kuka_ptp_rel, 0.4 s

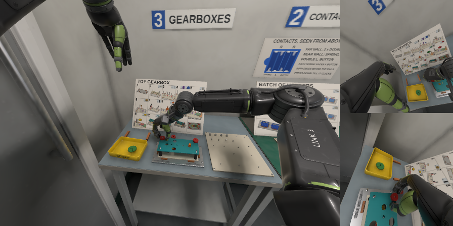R joints 119 51 -119 104 93 -47 21, 522 -198 60, -2 -3 -100, 85 52 -3, 30, tips 14 24 124, 23 69 125, 6 69 125, -10 40 66, -21 39 60. L joints 132 -10 -82 32 96 -92 27, 523 -83 390, -1 0 -100, -94 34 1, 96, tips 15 12 123, 21 -106 124, 4 -106 125, -13 -107 121, -28 -104 102. Torso joints 258. Base. Camera 104 -41 445, 79 -37 -50, -42 -91 0

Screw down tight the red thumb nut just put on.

R: PTP_REL {A1 0.06, A2 0.00, A3 -0.03, A4 -0.01, A5 -0.09, A6 -0.06, A7 0.27}
R: GRIP(20.2)
R: SET_thumb({thumb_x 1.5, thumb_y 4.9, thumb_z 0.0})
R: SET_index({index_x 0.0, index_y -3.8, index_z 0.0})
R: SET_middle({middle_x 0.0, middle_y -5.7, middle_z 0.0})
